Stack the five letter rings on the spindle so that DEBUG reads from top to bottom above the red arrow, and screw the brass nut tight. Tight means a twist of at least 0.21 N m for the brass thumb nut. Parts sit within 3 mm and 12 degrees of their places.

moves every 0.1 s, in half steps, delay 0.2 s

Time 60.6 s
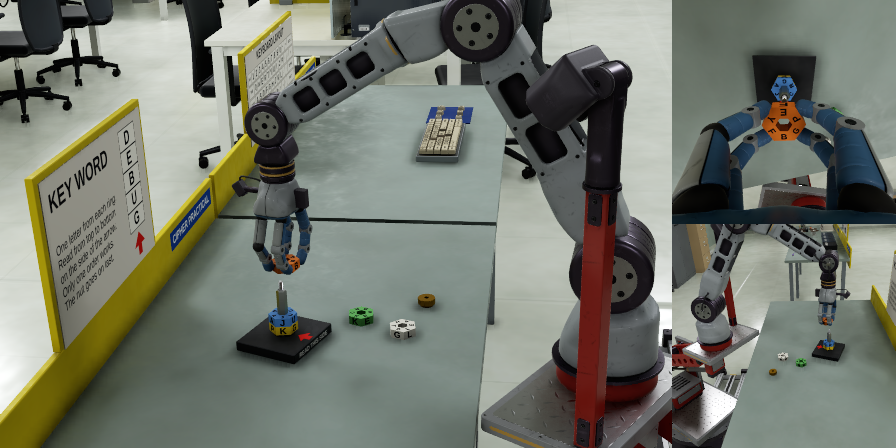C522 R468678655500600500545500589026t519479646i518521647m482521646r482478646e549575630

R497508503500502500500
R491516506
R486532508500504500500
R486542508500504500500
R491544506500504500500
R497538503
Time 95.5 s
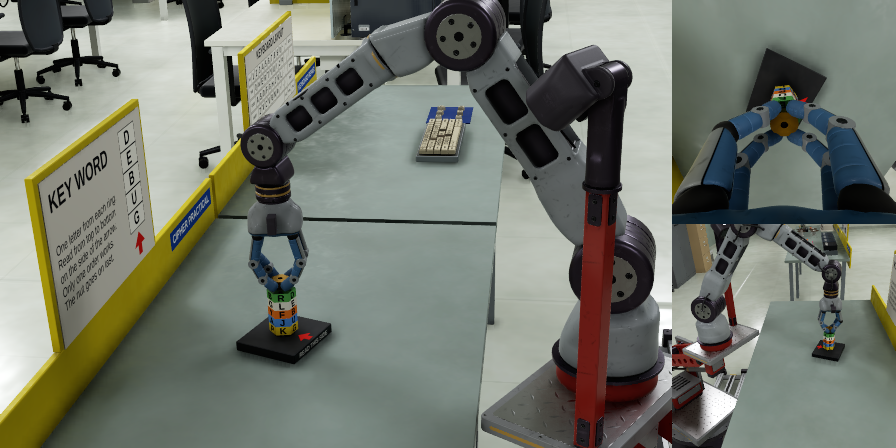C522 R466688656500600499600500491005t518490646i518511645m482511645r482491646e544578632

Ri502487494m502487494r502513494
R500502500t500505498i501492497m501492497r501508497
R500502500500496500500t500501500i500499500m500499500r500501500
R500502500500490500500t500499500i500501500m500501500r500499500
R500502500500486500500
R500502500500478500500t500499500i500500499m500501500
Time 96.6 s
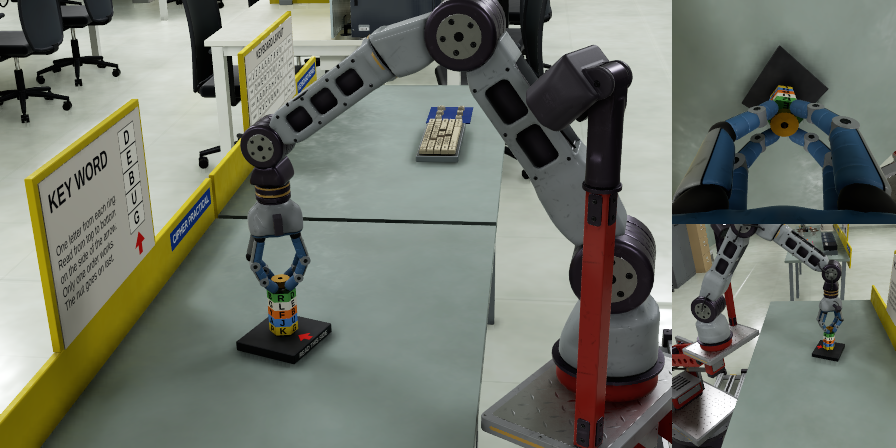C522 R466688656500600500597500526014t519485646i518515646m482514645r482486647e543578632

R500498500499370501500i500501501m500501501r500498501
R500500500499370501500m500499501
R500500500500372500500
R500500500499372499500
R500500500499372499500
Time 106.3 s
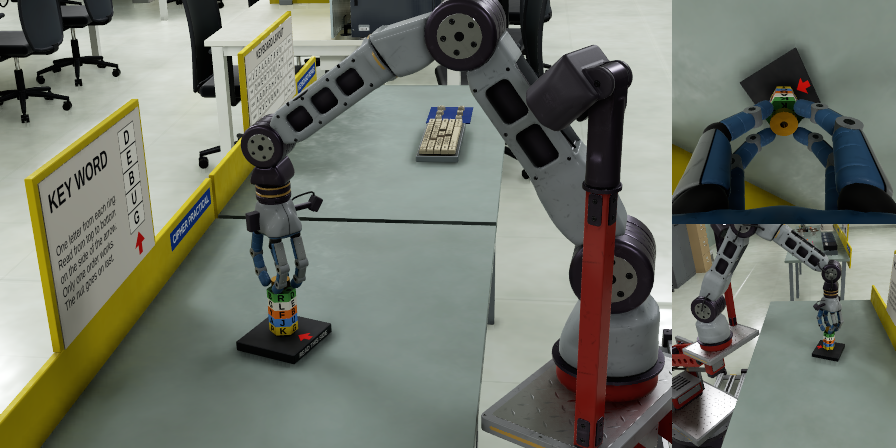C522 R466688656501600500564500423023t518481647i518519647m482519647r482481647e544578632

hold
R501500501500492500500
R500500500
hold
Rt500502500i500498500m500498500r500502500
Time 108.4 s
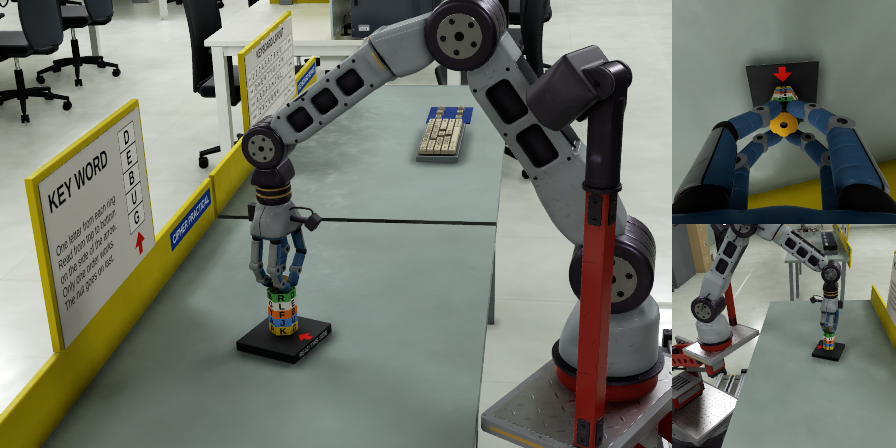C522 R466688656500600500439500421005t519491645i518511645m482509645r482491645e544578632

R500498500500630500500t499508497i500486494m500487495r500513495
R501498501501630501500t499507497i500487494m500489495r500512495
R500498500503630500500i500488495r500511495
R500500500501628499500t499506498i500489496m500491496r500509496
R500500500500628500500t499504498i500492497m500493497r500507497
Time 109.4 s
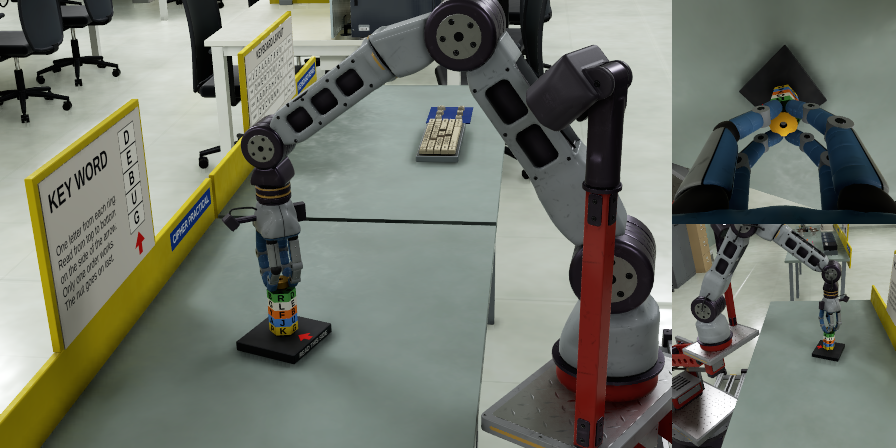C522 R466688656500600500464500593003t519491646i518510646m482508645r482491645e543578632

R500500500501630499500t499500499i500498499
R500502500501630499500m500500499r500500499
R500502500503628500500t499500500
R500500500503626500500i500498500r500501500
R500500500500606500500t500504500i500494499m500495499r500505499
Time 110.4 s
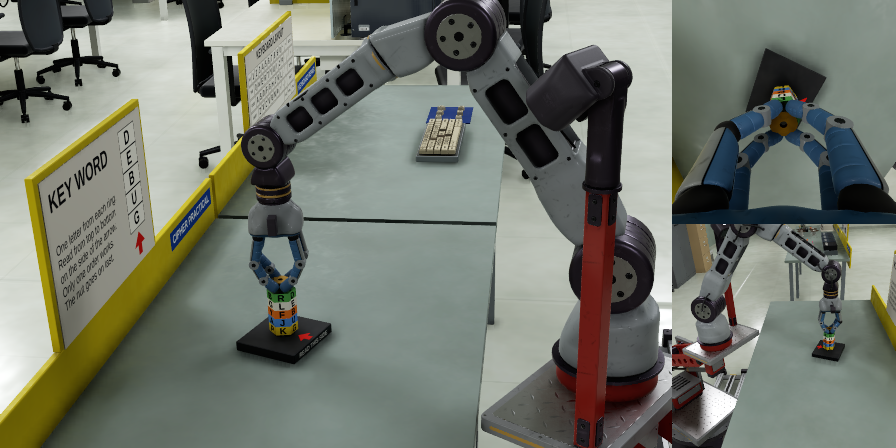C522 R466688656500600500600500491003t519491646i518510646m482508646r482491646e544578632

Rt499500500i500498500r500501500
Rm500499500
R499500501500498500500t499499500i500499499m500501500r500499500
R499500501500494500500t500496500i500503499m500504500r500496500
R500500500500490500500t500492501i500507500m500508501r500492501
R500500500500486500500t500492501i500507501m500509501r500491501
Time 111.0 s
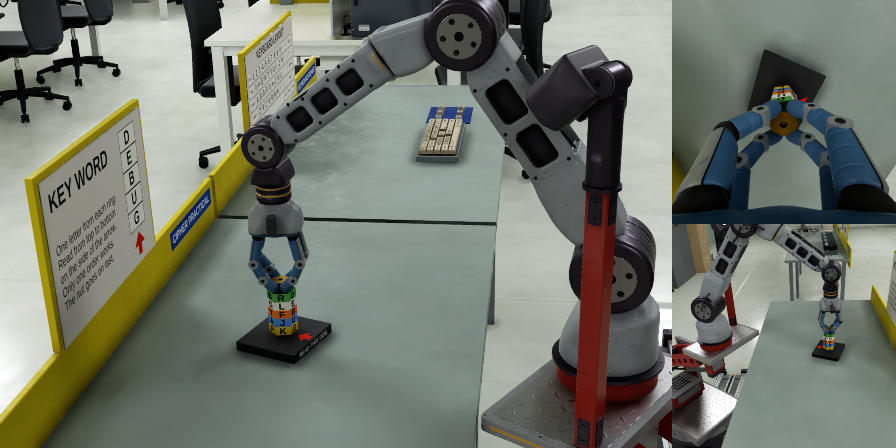C522 R466688656500600500600500490006t519490646i518511647m482510646r482490646e544578632

R500500500500476500500i500507501m500508501r500492501
R500502500500458500500i500504500m500504500
R500500500500432500500i500501500r500498500
R500500500500402500500
R500500500500380500500r500501500
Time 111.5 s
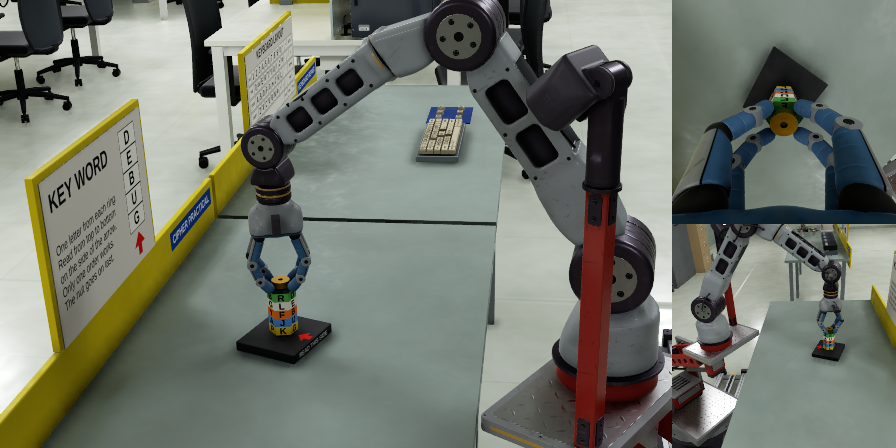C522 R466688656500600500600500509022t519481647i518519647m482519647r482481647e543578632

R500500500497372500500
R500500500497372500500
R500500500499372501500
R500500500500372500500
R500500500500370500500
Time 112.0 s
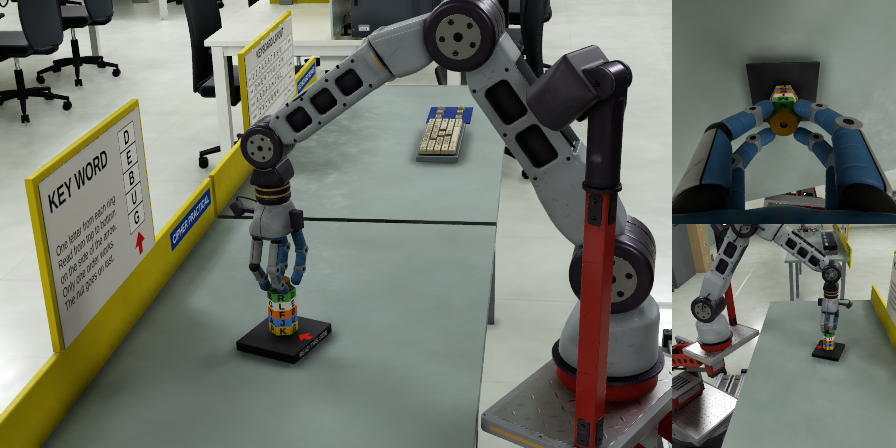C522 R466688656500600500539500592022t519481647i518519647m482519646r482481647e543579632

R500500500499370499500
R500500500499372501500
R500500500499372501500
R500500500499372501500
R500500500499370499500
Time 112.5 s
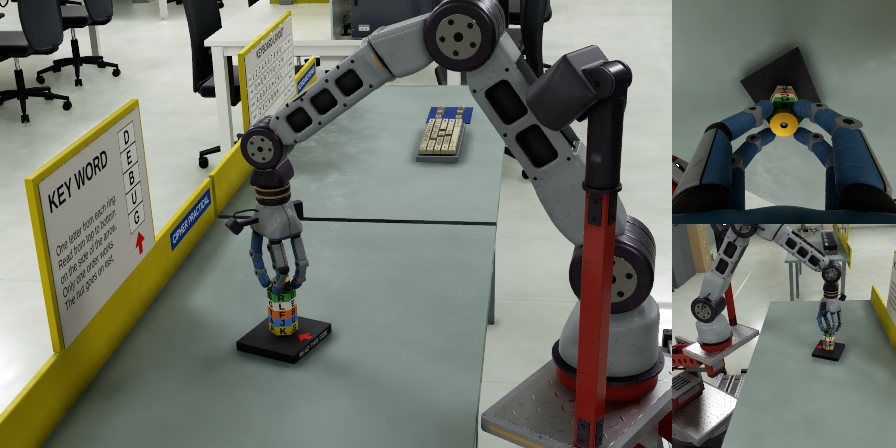C522 R466688656500600500434500575022t519481647i518519647m482519646r482481647e543579632

R500500500499370499500
R500500500500372500500
R500500500499372501500
R500500500500372500500
R500500500499370499500
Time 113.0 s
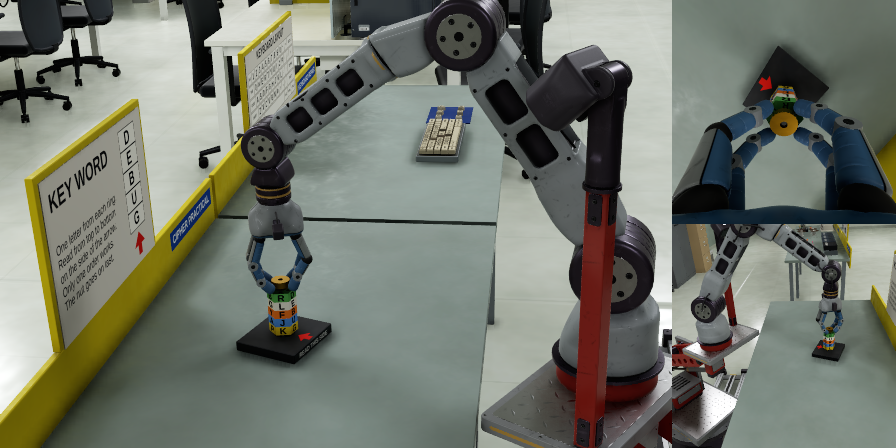C522 R466688656500600500403500475022t519481647i518519647m482519646r482481647e543578632

R500500500499370499500
R501500501497372500500
R500500500499372501500
R500500500499372501500
R500500500500370500500
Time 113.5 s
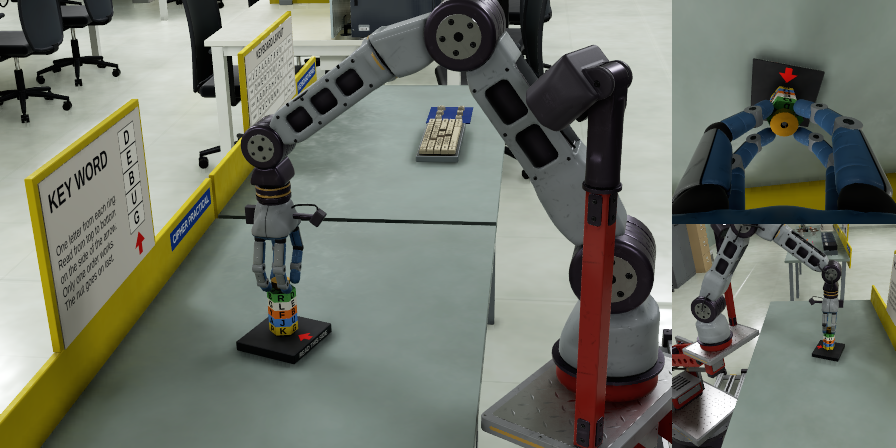C522 R466688656500600499480500402022t519481647i518519647m482519646r482481647e543579632

R500500500500370500500
R499500499500382500500
R500500500500406500500
R500500500500438500500
R500500500500470500500
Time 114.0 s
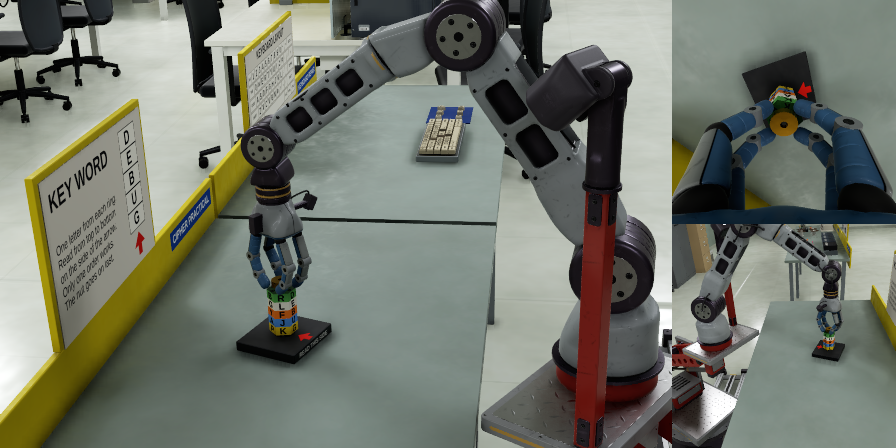C522 R466688656500600500576500435022t519481647i518519647m482519646r482481647e543578632

hold
hold
R500500500500504500500t500503499i500497499m500499500r500503499
R500500500500508500500t500506499i500494499m500495500r500506499
R500500500500512500500t500506500i500494500r500506500
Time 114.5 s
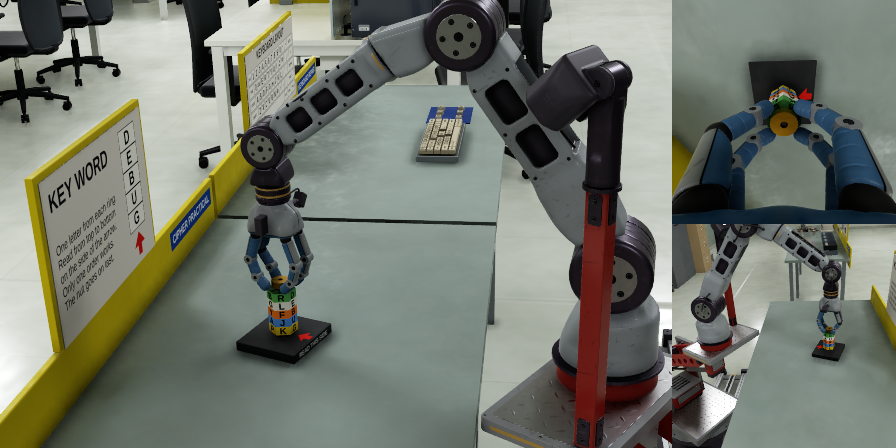C522 R466688656500600500588500452022t519481647i518519647m482519646r482481647e543579632

R500500500500516500500t500505500m500495500
R500500500500532500500i500497500m500495500r500503500
R500500500500554500500t500502498i500497498m500496498r500504498
R500500500500584500500t500506497i500492496m500492496r500508496
R500500500500610500500t500509496i500488495m500488495r500512495
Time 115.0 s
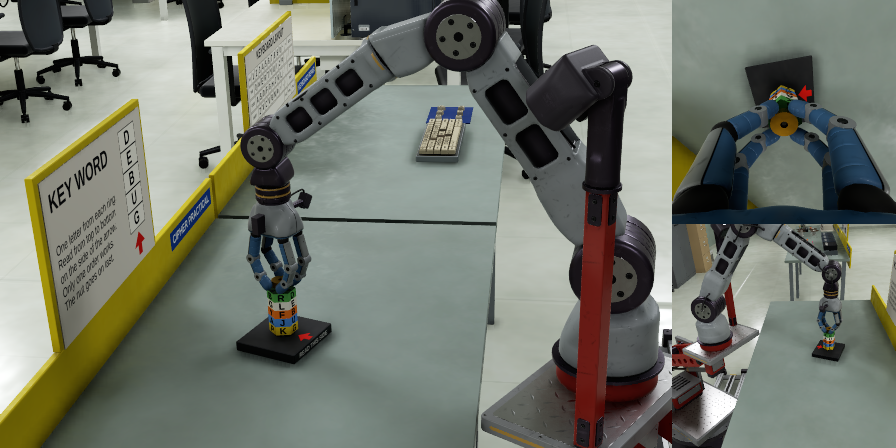C522 R466688656500600500580500440010t519487647i518513647m482514647r482487647e543579632

R500500500500626500500r500510496
R500498500501630499500t500507498i500489496m500490497r500511496
R500498500501628499500t499507497i500488495m500489496r500512495
R500500500503628500500t499508497i500487494m500488495r500514494
R500500500501628501500
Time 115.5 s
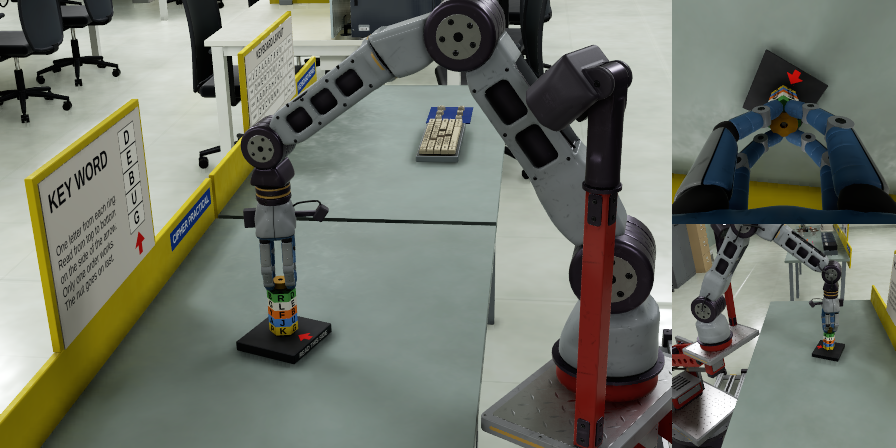C522 R466688656500600500501500400001t519492645i518509645m482509645r482491645e543579632

R500498500500630500500t499507497i500488495m500489495r500512495
R500498500500630500500t499506498i500490496m500491497r500511496
R500500500501630499500t499505498i500491497m500492497r500509496
R500500500501628499500t499504499i500492497m500494498r500508497
R500500500500628500500t499502499i500494498m500495498r500506498
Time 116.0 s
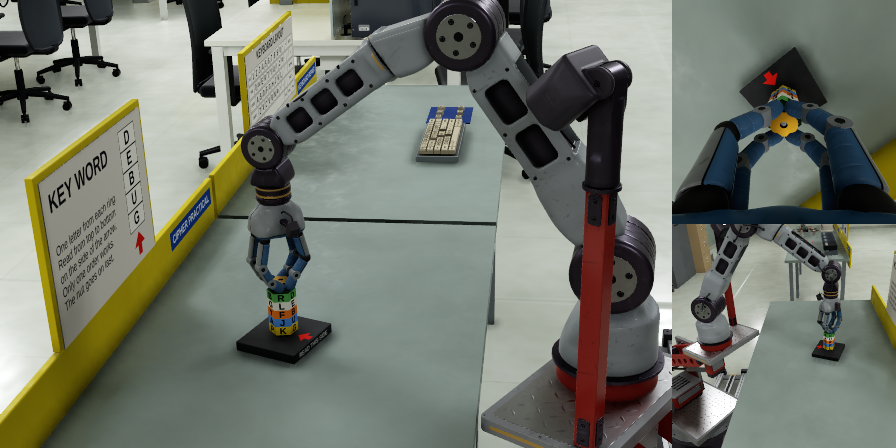C522 R466688656500600500411500455000t519492645i518508645m482508645r482492645e543578632

R500500500501628501500t499501500i500496499m500497499r500504499
R500500500501630501500i500498500m500498500r500503499
R500500500501630499500t499500500m500499500r500502499
R500500500500628500500i500499500m500499500r500501499
R500502500500628500500
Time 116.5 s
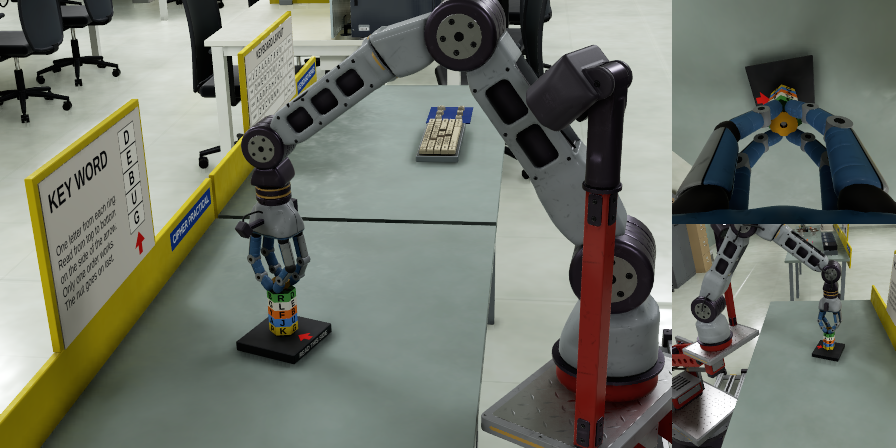C522 R466688656500600500427500568003t519491646i518509646m482509646r482491646e544578632

R500502500500630500500t500499500i500500499m500500499
R500502500501630499500m500501500r500501500
R500502500501628499500
R500500500501628499500t500501500i500499500m500499500r500502499
R500500500500630500500t499503499i500495499m500495499r500505498
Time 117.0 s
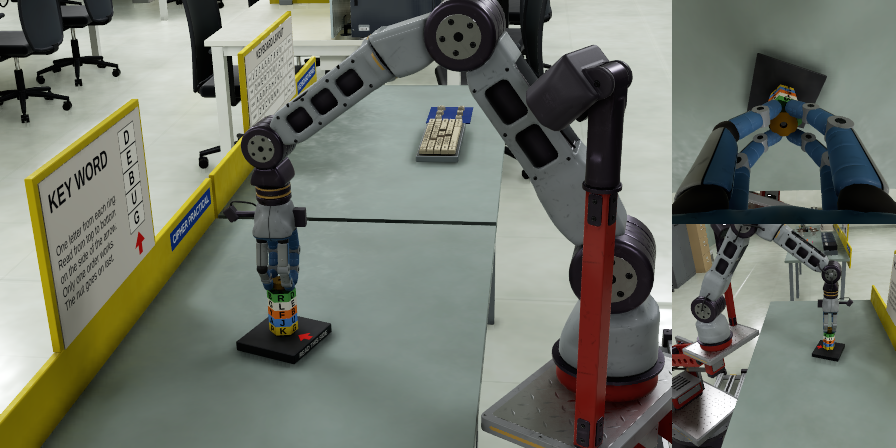C522 R466688656500600500529500596004t519490646i518510646m482510646r482490646e543579632

R500500500503630500500r500506498
R500500500503624500500r500504498
R500500500501606499500t500501500i500497499m500498499r500503499
R500500500500582500500i500498499m500499499r500502499
R500500500500548500500i500499500r500501500
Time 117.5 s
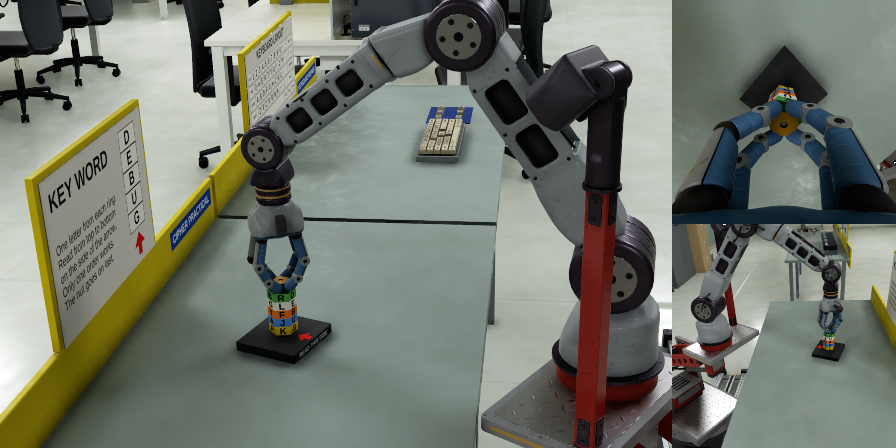C522 R466688656500600500598500519003t519491646i518509646m482509646r482491646e543578632

Rt499500500m500499500
Ri500499500m500500501
Ri500500499r500501500
hold
R500502500500498500500t500499500i500501500m500501500r500500499
R500502500500494500500t500496500i500504501m500504500r500496500
R500502500500490500500t500492500i500507501m500508500r500493500
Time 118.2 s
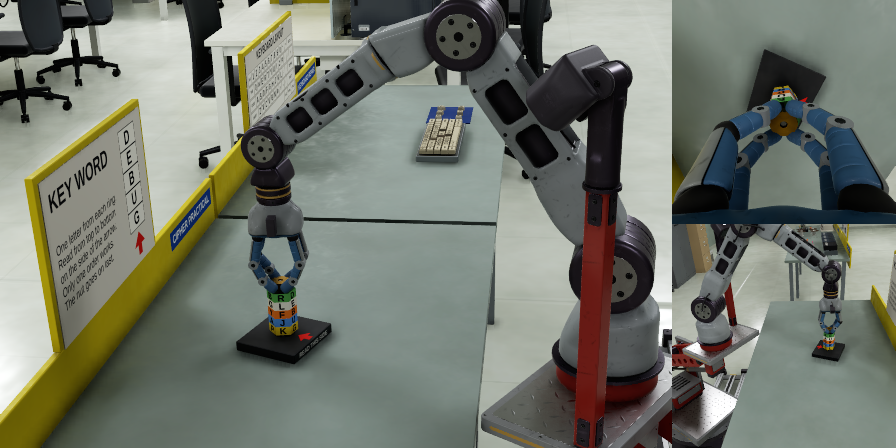C522 R466688656500600500600500490004t519490646i518510646m482510647r482490647e543579632

R500500500500486500500t500492500i500508500m500509500r500492500
R500500500500476500500t500494500i500508500m500507500r500492500
R500500500500460500500i500504500r500496500
R500500500500432500500t500499500m500501500
R500500500499404501500
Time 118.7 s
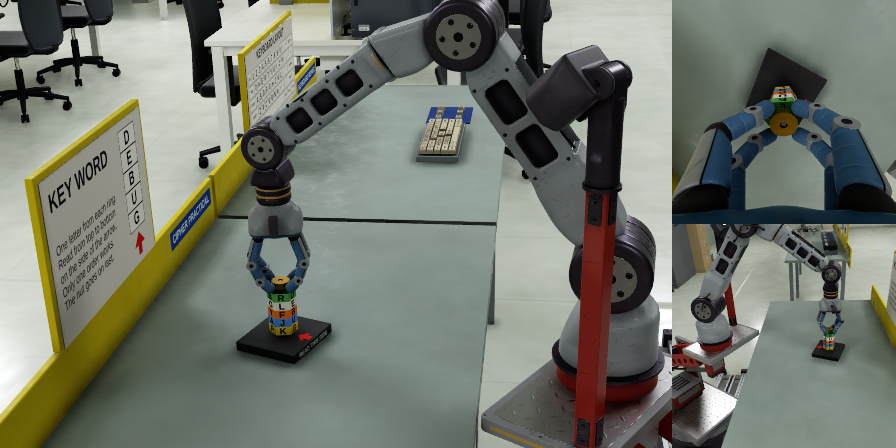C522 R466688656500600500600500501020t519482646i518517646m482518646r482483646e543579632

R500500500499384501500
R500500500500376500500
R500500500500374500500
R500500500499376499500
R501500501499376499500
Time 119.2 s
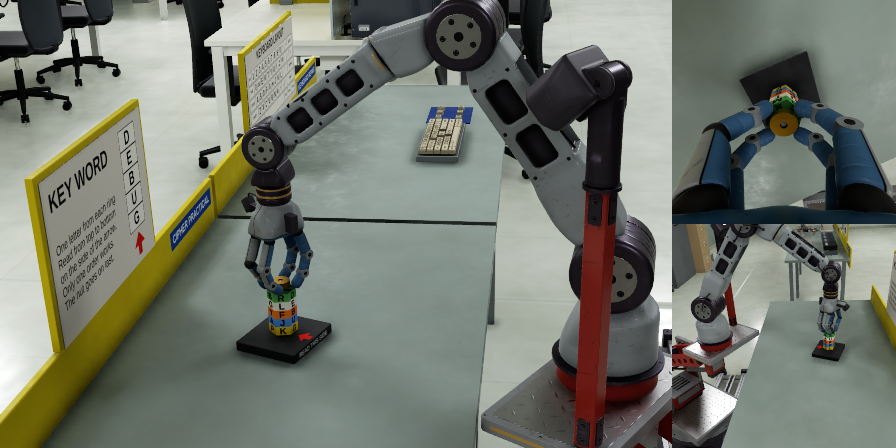C522 R466689656500600500568500574023t519481646i518519647m482519646r482481646e543578632

R500500500499376501500
R500500500499374501500
R500500500500376500500
R500500500499376499500
R500500500499376499500
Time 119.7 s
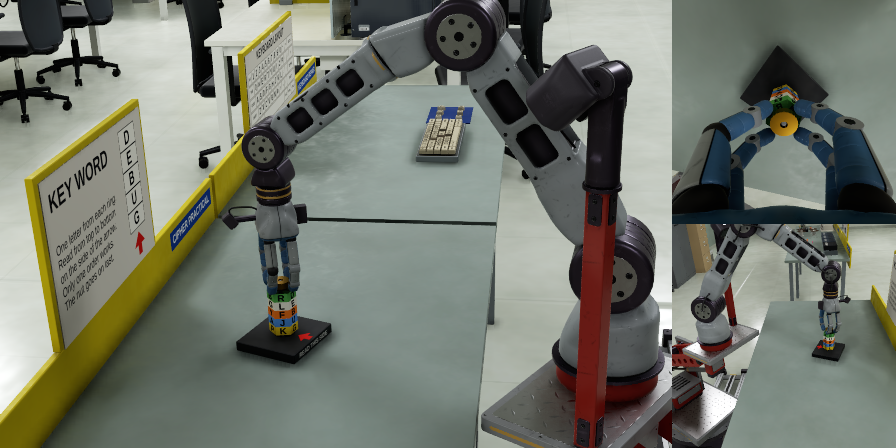C522 R466688656500600500478500597023t519481646i518519647m482519646r482481646e544578632

R499500501497374500500
R500500500499374501500
R500500500499376501500
R500500500500376500500
R500500500500376500500
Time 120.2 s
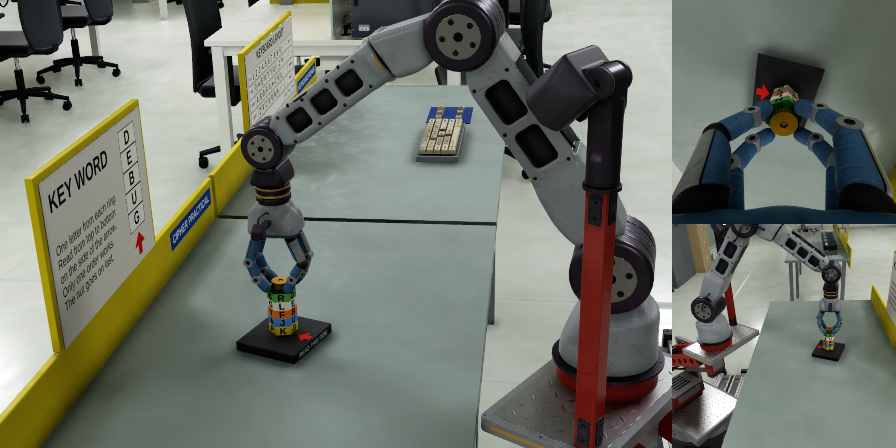C522 R466688656500600500403500526023t519481646i518519647m482519646r482481646e543579632

R500500500500374500500
R500500500499374499500
R500500500499376499500
R500500500499376501500
R500500500499376501500
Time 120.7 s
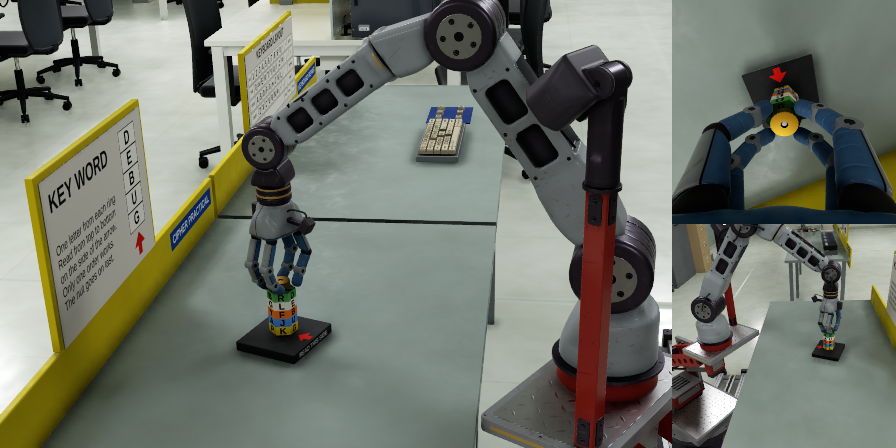C522 R466688656500600500440500420023t519481646i518519647m482519646r482481646e543579632

R500500500500374500500
R500500500500374500500
R500500500500386500500
R500500500500408500500
R500500500500438500500
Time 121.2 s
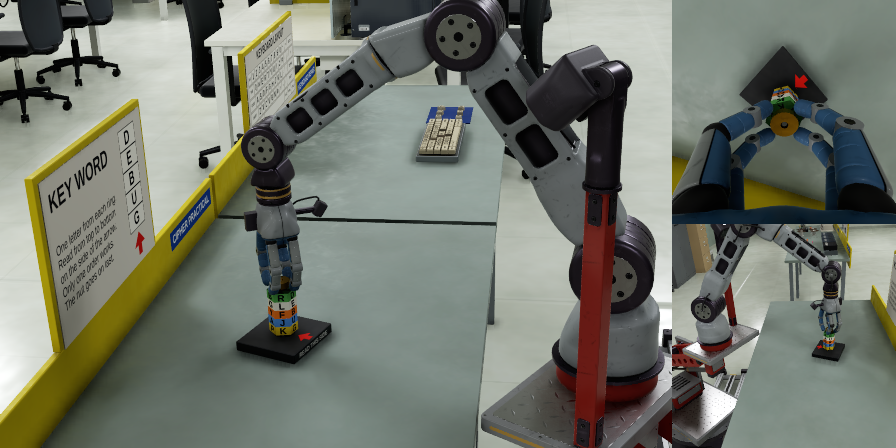C522 R466688656500600500542500409023t519481646i518519647m482519646r482481646e543578632

R500500500500468500500
hold
hold
hold
R500500500500506500500t500503500i500497500m500497500r500503500
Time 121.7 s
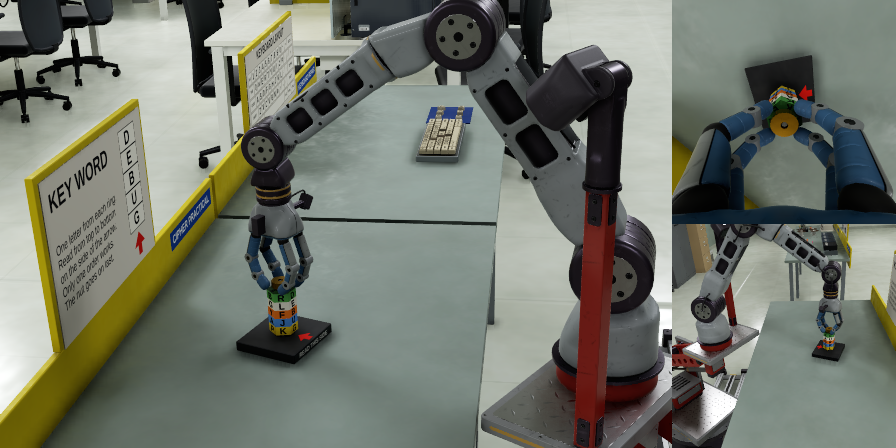C522 R466689656500600500579500439023t519481646i518519647m482519646r482481646e543579632

R500500500500510500500t500504500i500495500m500496500r500504500
R500500500500512500500t500504500m500496500r500504500
R500500500500516500500t500504500i500495500m500496500r500504500
R500500500500532500500t500504500i500495500m500496500r500504500
R500500500500552500500t500504500i500495500m500495500r500504500
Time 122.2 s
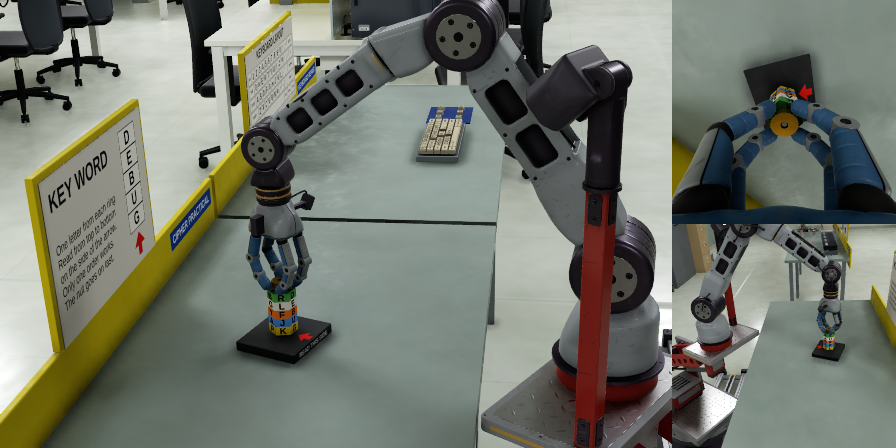C522 R466689656500600500575500434015t519485646i518515647m482516646r482484646e543579632

R500500500500580500500t500504500i500495500m500501500r500504500
R500500500500602500500t500504500i500495500m500501500r500505500
R500500500500614500500t500505500i500494500m500502500r500505500
R500500500500616500500t500505500i500493499r500506500
R500500500501618499500t499500500r500507499
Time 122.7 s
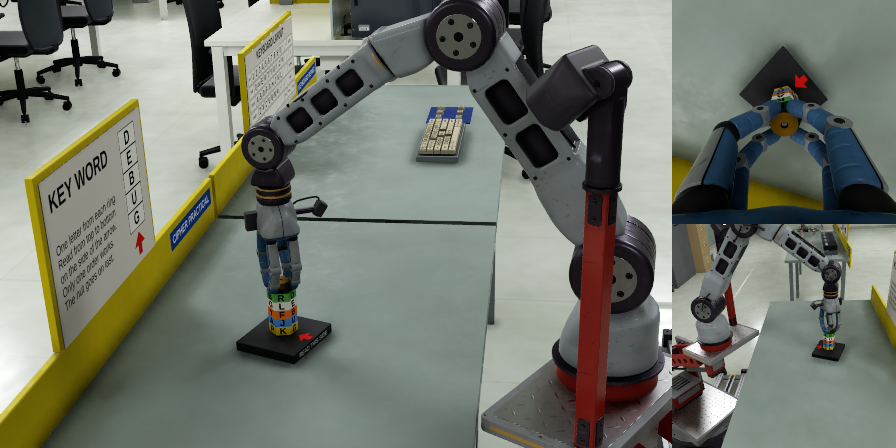C522 R466688656500600500523500403005t519490647i518511648m482514647r482488647e543579632

R500502500501618499500t500502499i500495498m500498499r500504498
R499502499500618500500t500508496i500486494m500489496r500512494
R499502499500618500500t500514494i500478489m500481492r500520490
R500500500500618500500t499517491i500473485m500478489r500525486
R500500500501616499500t499515492i500475486m500482491
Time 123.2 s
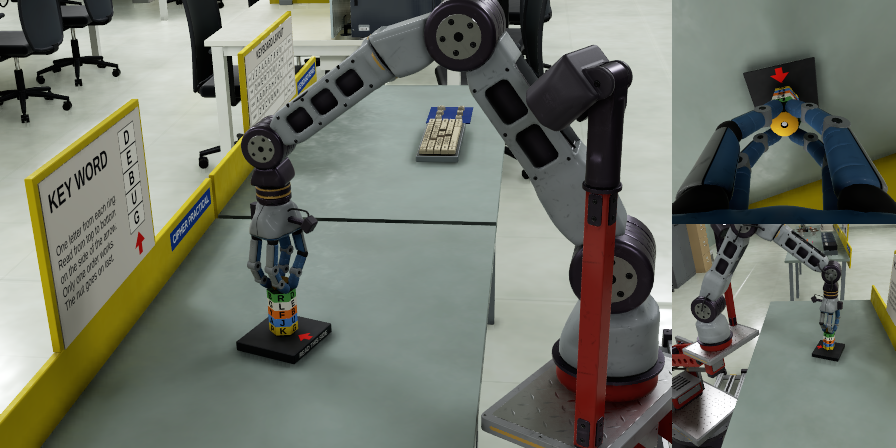C522 R466688656500600500437500423002t519492647i518509648m482513646r482489647e543579632

R500498500503616500500t499515492m500482491r500523488
R500498500503618500500
R500498500501618501500t499510496i500482492m500488495r500515493
R500498500500618500500
R500498500500618500500
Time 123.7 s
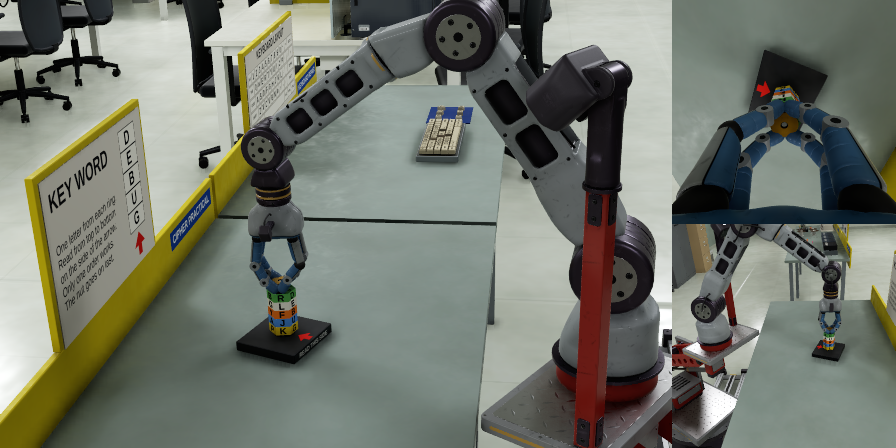C522 R466689656500600500403500523000t519494646i518507647m482509645r482493646e543579632

R500498500501616499500t499511495i500482491
R500498500501606499500
R500500500501596499500
R500500500500582500500t499512494i500480490m500485493r500518491
R500498500501570499500t499514492i500478488m500483491r500520489
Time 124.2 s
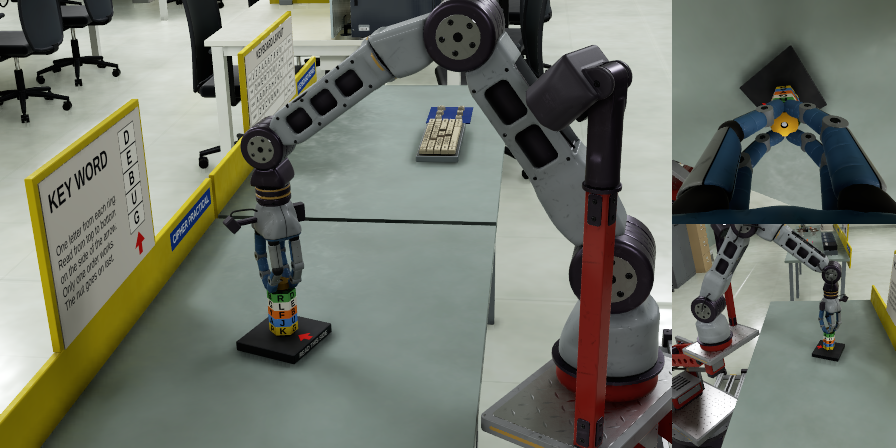C522 R466689656500600500463500593000t519494646i518507647m482509645r482493646e543579632

R501498501501562499500t499516492i500476487m500480490r500522488
R501498501501558499500
R501498501500546500500t499515492
R500498500500532500500
R500500500500494500500
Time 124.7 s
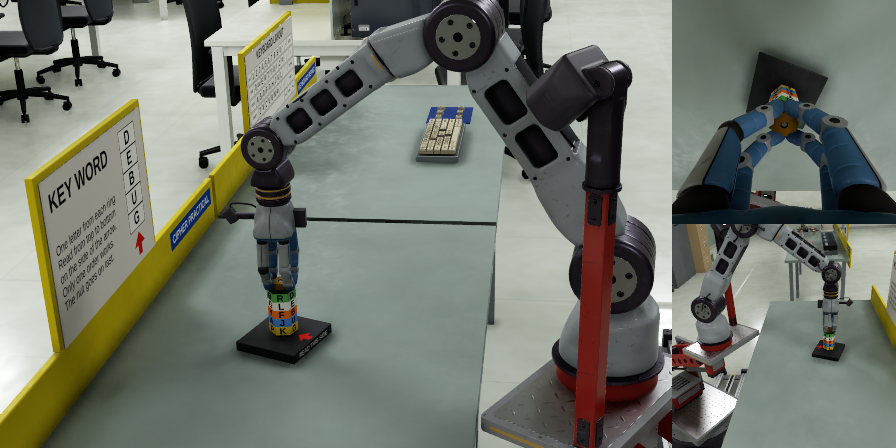C522 R466689656500600500514500599000t520494646i518506647m482509645r482494646e543579632

hold
hold
hold
hold
R500500500500516500500t499511495i500482491m500488494r500516492
R500500500500532500500m500489495r500515493
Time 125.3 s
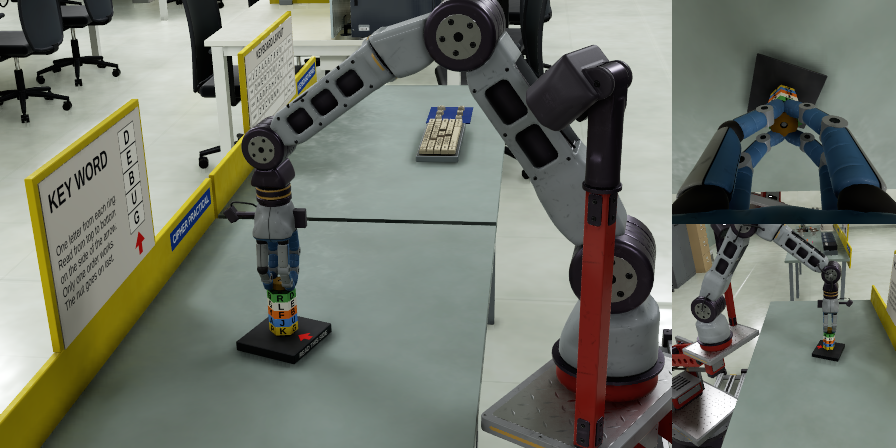C522 R466689656500600500519500598000t520494646i518506647m482508645r482494646e543579632

R500500500500542500500m500487494r500516492
R500500500501542499500t499514493i500480489m500484492r500517491
R500500500500528497500t499515492i500478488m500481490r500519490
Rt499516492i500477487m500480490r500520489
R500500500500504500500
